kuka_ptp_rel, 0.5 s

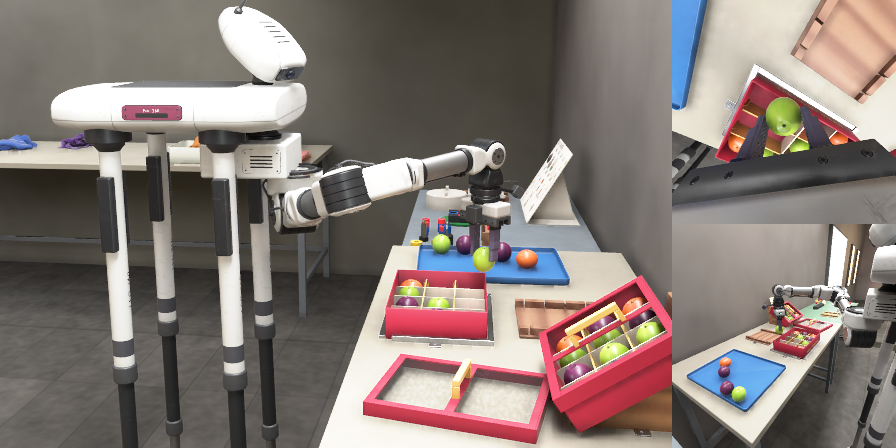R joints 68 107 -79 109 -70 94 1, 683 -80 983, 1 0 -100, 68 -73 0, 46. Torso joints 572. Base. Camera 595 -1858 1481, -13 96 -24, 99 14 -1

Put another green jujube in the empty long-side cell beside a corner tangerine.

PTP_REL {A1 11.55, A2 -3.30, A3 -0.13, A4 1.21, A5 -2.95, A6 0.74, A7 -10.72}
GRIP(43.2)
